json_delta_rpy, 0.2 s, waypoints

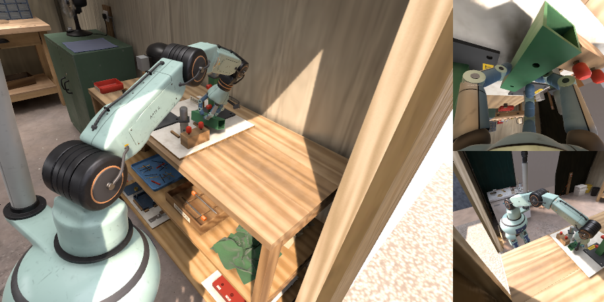R 606 162 81, -21 40 -89, -92 24 32, 34, tips 0 -39 147, 10 13 144, -16 13 143. Base. Camera -240 -460 630, 70 43 -57, 55 -84 5

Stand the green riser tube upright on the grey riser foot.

{"arm": {"position": {"x": 1.5, "y": -1.4, "z": -2.0}, "rotation": {"roll": 1.1, "pitch": -1.7, "yaw": -1.5}, "grip": 0.14, "thumb": {"thumb_x": 0.0, "thumb_y": 20.5, "thumb_z": -6.3}, "index": {"index_x": -3.0, "index_y": -19.0, "index_z": -5.0}, "middle": {"middle_x": -2.0, "middle_y": -9.0, "middle_z": -1.0}}, "base": {"forward": 0.1, "left": 0.4, "turn_left": 0.0}}
